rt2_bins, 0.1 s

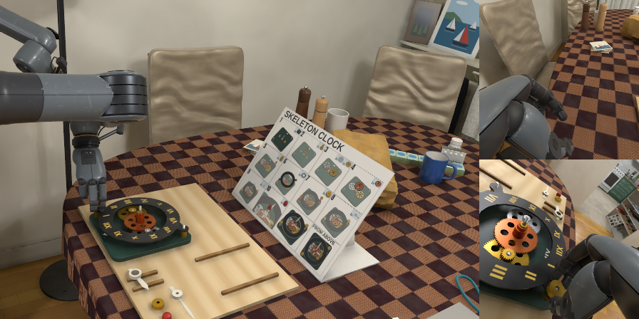R 400 -98 66, 2 -1 -100, -32 -95 1, 19, tips 12 30 123, 25 66 125, 6 64 125, -14 43 56. L 496 167 175, 18 -51 -84, -87 -48 10, 13, tips 16 -26 123, 25 -67 125, 6 -43 74, -13 -40 67. Base. Camera -12 -1092 736, 59 68 -44, 79 -61 11

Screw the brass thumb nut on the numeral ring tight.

0 128 129 128 127 128 165 184 129 124 128 128 131 128 128 132 128 128 127 130 128 128 128 128 128 128 219 128 128 128 128 128 128 128 128 128 128 128 128 128 128 128
